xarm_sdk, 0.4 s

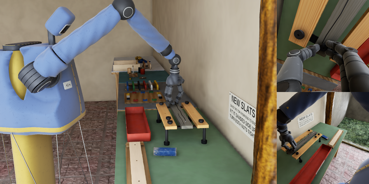R 714 295 139, -1 0 -100, -74 -67 0, 16, tips 0 -20 176, 15 18 178, -15 18 178. Base. Camera 925 -1608 650, -22 95 -23, 97 22 -3
arm.set_servo_cartesian([713.8, 294.8, 139.2, 179.8, 0.5, -47.5])
arm.set_gripper_position(89)
arm.move_thumb(0.0, -20.4, 176.5)
arm.move_index(15.2, 18.0, 177.9)
arm.move_middle(-15.2, 18.0, 178.1)
base.move(0.0, 0.0, 0.0)

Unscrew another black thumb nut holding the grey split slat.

arm.set_servo_cartesian([711.3, 296.1, 138.7, 180.2, 0.7, -6.8])
arm.set_gripper_position(7)
arm.move_thumb(0.0, -5.0, 170.8)
arm.move_index(15.2, 7.4, 174.3)
arm.move_middle(-15.2, 7.9, 174.6)
